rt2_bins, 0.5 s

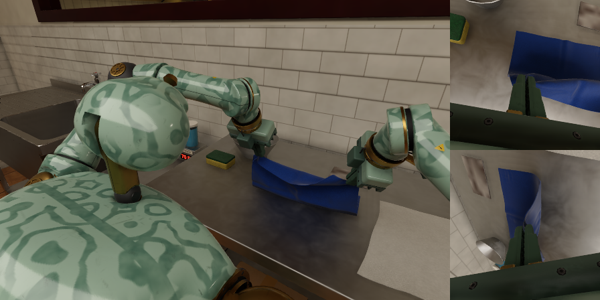R 554 -251 1046, 45 34 -83, -80 -25 -54, 2. L 544 -13 1056, 52 -1 -85, 0 -100 1, 2. Camera -32 -298 1384, 73 51 -45, 57 -82 -1

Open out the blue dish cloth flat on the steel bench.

0 75 128 69 101 150 171 249 72 128 63 128 160 128 242
